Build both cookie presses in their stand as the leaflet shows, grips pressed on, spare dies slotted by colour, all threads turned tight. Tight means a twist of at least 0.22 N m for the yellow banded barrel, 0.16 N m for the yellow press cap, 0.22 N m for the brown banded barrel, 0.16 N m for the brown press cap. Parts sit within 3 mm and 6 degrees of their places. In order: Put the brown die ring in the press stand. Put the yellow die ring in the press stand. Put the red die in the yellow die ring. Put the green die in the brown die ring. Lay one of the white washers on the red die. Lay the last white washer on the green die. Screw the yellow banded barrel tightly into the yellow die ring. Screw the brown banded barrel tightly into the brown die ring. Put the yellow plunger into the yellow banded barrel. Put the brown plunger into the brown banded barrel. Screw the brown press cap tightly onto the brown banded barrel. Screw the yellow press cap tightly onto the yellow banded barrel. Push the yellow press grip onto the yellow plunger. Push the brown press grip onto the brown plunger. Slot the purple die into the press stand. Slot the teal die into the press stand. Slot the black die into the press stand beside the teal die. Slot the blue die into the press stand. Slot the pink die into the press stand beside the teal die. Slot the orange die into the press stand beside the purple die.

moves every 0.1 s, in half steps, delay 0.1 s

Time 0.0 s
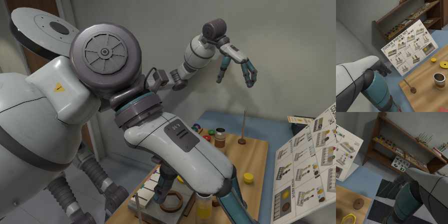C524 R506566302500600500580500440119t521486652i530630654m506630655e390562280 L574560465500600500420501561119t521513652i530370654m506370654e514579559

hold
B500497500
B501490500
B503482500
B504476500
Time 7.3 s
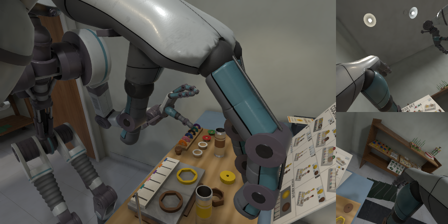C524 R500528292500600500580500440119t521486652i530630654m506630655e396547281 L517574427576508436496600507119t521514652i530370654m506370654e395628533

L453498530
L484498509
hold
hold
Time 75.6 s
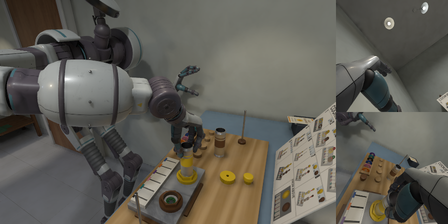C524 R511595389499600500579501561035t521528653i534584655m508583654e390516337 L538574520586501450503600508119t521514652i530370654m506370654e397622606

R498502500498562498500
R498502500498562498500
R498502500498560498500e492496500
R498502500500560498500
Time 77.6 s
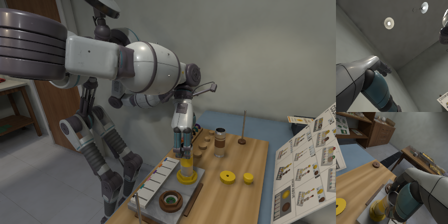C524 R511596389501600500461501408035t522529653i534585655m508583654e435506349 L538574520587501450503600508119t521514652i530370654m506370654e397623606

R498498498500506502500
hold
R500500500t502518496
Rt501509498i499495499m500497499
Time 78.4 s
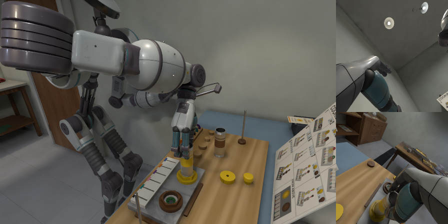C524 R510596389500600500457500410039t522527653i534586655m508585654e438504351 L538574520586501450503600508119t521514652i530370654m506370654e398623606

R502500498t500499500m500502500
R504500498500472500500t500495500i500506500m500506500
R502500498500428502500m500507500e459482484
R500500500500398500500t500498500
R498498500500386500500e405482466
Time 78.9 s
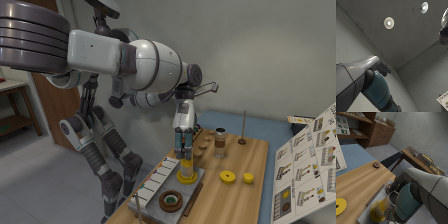C524 R511596389500600500477500403048t522523653i534591655m508590655e435502349 L538574520586501450503600508119t521514652i530370654m506370654e398623606

R498500500500386500500t500501500m501500500e387490461
R498498500502386498500e371500463
R500500500502388498500
R498500500502390498500e371516473
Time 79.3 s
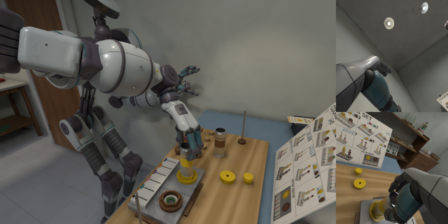C524 R511596389499600500554500416049t522523653i534593655m509592655e415500343 L538574520586501449503600508119t521514652i530370654m506370654e398623606

R498500500502398498500
R500498500504412498500e416506491
R500500500504422498500
R500500500504428498500e462476502
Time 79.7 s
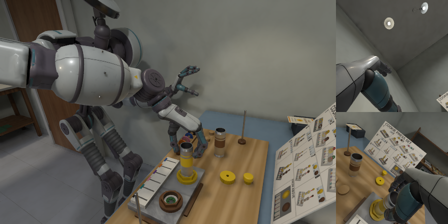C524 R511596389499600499596501471049t522523653i534593655m509592655e394502339 L538574520586501449504600508119t521514652i530370654m506370654e398623606

R500498498502438498500
R502496500502446500500
R500498500502450500500e496502500
R502500500502450500500e496530494
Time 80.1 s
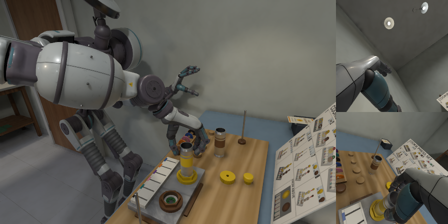C524 R511596389500600499599501516049t522523653i534593655m509592655e390498339 L538574520586501450503600508119t521514652i530370654m506370654e398623606

R500502500502448500500e490556488
R500502500502446500500e498566488
R500500500502444500500e504566490 Le500500500
R502498502502444500500
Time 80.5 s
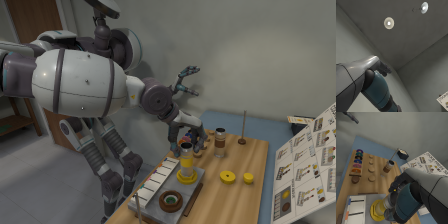C524 R511596389500600499586500550049t522523653i534593655m509592655e389507338 L538574520586501450503600508119t521514652i530370654m506370654e398623606

R500500502502436500500
R502500500502426500500
R500502500500416502500e572522505
R502502500500404502500
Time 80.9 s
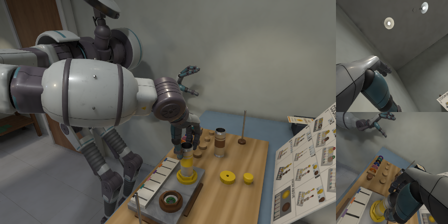C524 R511595389501600500556499583049t522523653i534593655m509592655e395516337 L538574520586501450503600508119t521514652i530370654m506370654e398623606

R502500500500392502500e605510516
R500502502500386502500
R502498502498386502500e615500529
R500500500496386504500e613492535
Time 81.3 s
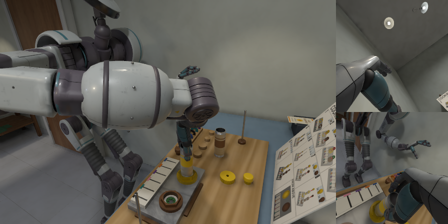C524 R511596389502600501486499599049t522523653i534593655m509592655e413519339 L538574520586501450503600508119t521514652i530370654m506370654e398623606

R500500498496386504500e610476541
R502498498496386502500e594472540
R502500498496386502500e579474537
R500500498496386502500
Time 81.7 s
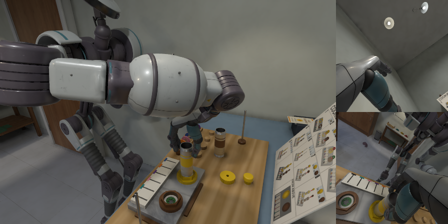C524 R511596389501600502419500559049t522523653i534593655m509592655e433516346 L538574520586501450503600508119t521514652i530370654m506370654e398623606

R500498498494392502500e551466530
R500500498494430502500
hold
R500502496496496500500
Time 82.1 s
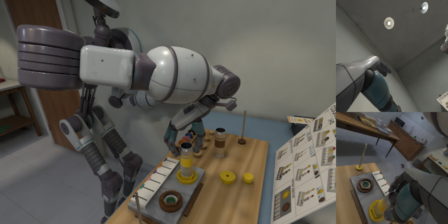C524 R511595389500600502400500494049t522523653i534593655m509592655e443511352 L538574520586501450503600508119t521514652i530370654m506370654e398622606

hold
R500500498t500503500i499497500m500498500
Rt500506500i499494500m500495500
R500500502500502500500i500494500m500495500
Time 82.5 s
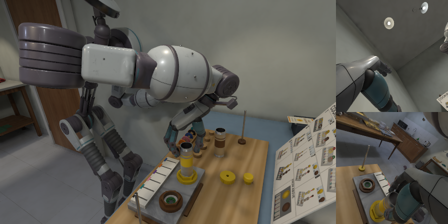C524 R511596389500600500400500492048t522524653i534592655m509592655e443511352 L538574520586501450503600508119t521514652i530370654m506370654e398622606

R500500500t500505500i500494500m500495500
Rt499499500i500497500m500495500
Ri500499500m500498500
Rt500509498i500496499m500498499
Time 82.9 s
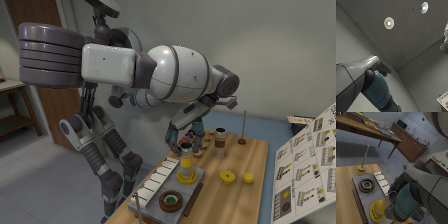C524 R511596389500600500400500493039t522527654i534586655m509586655e443511352 L538574520586501450503600508119t521514652i530370654m506370654e398622606

Rt501517497i499493498m499496498
R500500500500502500500m499495498
R500500500500516500500i499492498m500494498e500498500
R500502500500536500500t502514497
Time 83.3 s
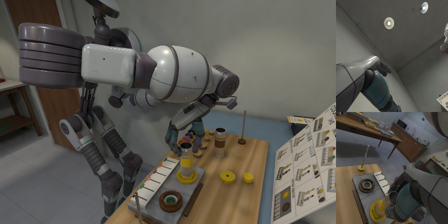C524 R511596389500600500400500493036t521529653i534585655m509586654e443512352 L538574520586501450503600508119t521514652i530370654m506370654e398622606

R498502500500568500500t502515497m500493498e479508487
R498502500500594500500t502516497i499491498
R498502500500610500500t502518496m499492498e445512472
R500502500502612500500t503520495i498490497m500491497
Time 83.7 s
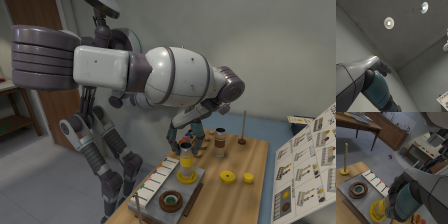C524 R511596389500600499407500536036t521529653i534585655m509585654e439513349 L538574520586501450503600508119t521514652i530370654m506370654e398623606

R500502500502612498500e415508465
R498502500502610498500
R498502500500606498500e401502468
R498502500502602498500
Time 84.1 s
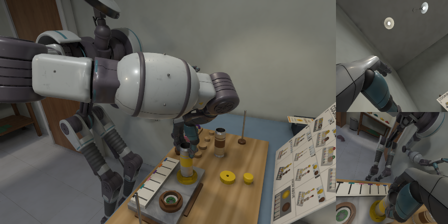C524 R511596389500600499459501591035t522529653i534585654m509585654e424515343 L538574520586501450503600508119t521514652i530370654m506370654e398623606

R498502500502598498500e401492478
R498502500502594496500
R500502500500588496500e416482489
R498502500500582498500
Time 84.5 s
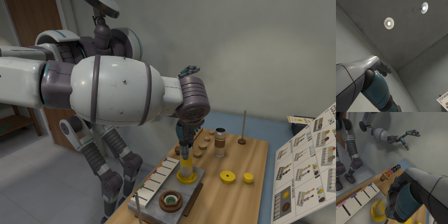C524 R511596389499600499527501596035t522529653i534585654m509585654e405513338 L538573520586501450504600508119t521514652i530370654m506370654e398622606

R498502500500578498500e442470500
R500502500500574496500
R498500500500566496500
R498500502500558498500e482456507
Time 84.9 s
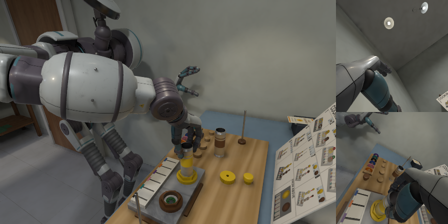C524 R511596389499600500574500567035t522529653i534585654m509584654e393508338 L538574520586501450503600508119t521514652i530370654m506370654e398624606

R500502500498554500500e486470503
R500500502498550500500e482506497
R500502502498552498500e480532493
R498500500498556498500
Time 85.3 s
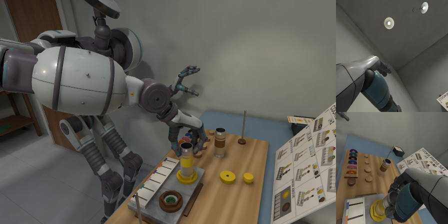C524 R511596389499600501594500533035t522529653i534585654m509585654e389503338 L538574520586501450503600508119t521514652i530370654m506370654e398623606

R500500500498558498500
R502500500498560500500
R502500502498560500500
R500500502498562500500
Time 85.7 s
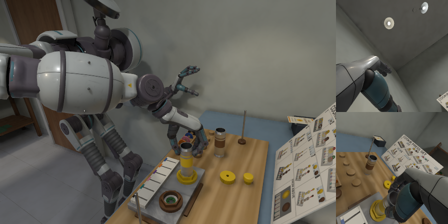C524 R511596389500600501600500493035t522529653i534585654m509585654e388508337 L538574520586501450503600508119t521514652i530370654m506370654e398623606

R500500502498564498500e550500504
R500500500496568500500
R502498502496570500500e580490511
R502500502498576500500
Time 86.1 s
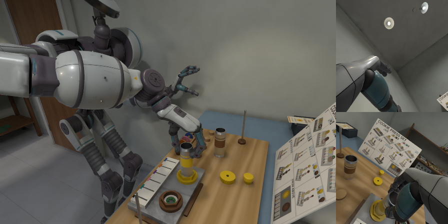C524 R511596389500600501587500450035t522529653i534585654m509585654e397509338 L538573520586501450504600508119t521514652i530370654m506370654e398622606

R502498502498580500500e595492518
R502498500498584502500e607490526
R502498500498588502500e609480532
R502500502498594502500e609486536
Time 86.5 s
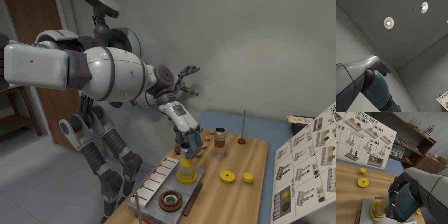C524 R511596389501600502547501412035t522529653i534585654m509585654e414507341 L538573520586501450504600508119t521514652i530370654m506370654e398622606

R500498502496600502500
R500498502496604504500e597498538 Le502498502
R500498500498594504500e578482539 Le500498500
R502496500498556502500
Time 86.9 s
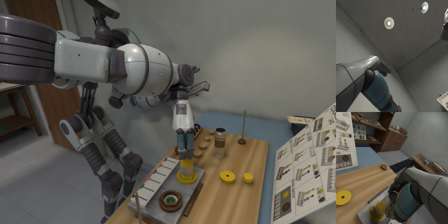C524 R511596389501600501480501402035t522529653i534585654m509585654e433507348 L538574520586501450503600508119t521514652i530370654m506370654e398623606

R500496502498520502500
R498498500
hold
hold
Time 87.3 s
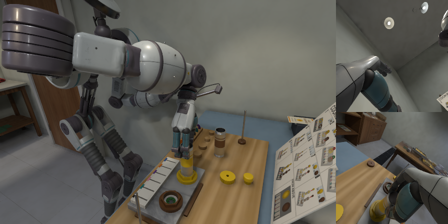C524 R511596389500600500456500410035t522529653i534585654m509585654e439505351 L538574520586501450503600508119t521514652i530370654m506370654e398623606

Rt502518496i499491499m499493498
R500500500500498500500t501508498i500496499m500497499
Rt500499500i500500499m501500500
Ri500500499m501500500
R500498500i499501500m500501500
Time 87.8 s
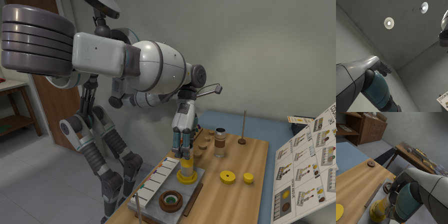C524 R511596389500600500457500410037t522528653i534586654m509585654e439505351 L538574520586501450503600508119t521514652i530370654m506370654e398623606

R500498500500492500500t500500499
R500498500500456500500t500499500i500502500m500502500e474482491
R500500500500414500500t500496500i500505500m500506500
R498500500500392500500m500507499e417480469
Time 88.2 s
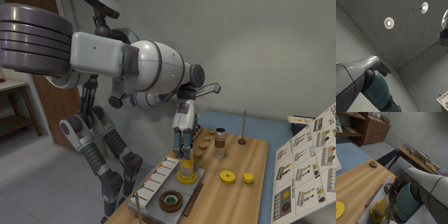C524 R511596389500600500468500405040t522526653i533587654m509587654e437504350 L538574520586501450503600508119t521514652i530370654m506370654e398623606

R498500500500386500500t500498500m500504500e395486462
R500500500502386500500
R500500500502386498500e367506463
R498502500502388498500
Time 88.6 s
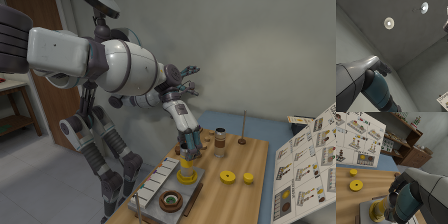C524 R511596389499600500543500410049t522523653i534592654m509593654e419501343 L538574520586501449504600508119t521514652i530370654m506370654e398623606

R498498502502392498500e377510477
R498498500502404498500
R498500500504416498500e424500493
R500502500504422498500
